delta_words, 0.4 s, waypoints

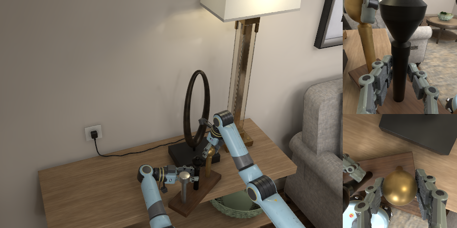R 180 1165 1343, -18 96 21, 70 -2 72, 49. L 117 1232 1261, 98 17 14, 14 1 -99, 25. Camera 2100, 0 58 82, 100 -1 0

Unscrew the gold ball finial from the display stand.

R up 1 near 1 tipaway 0 close 9 L up 4 near 1 tipright 1 close 25
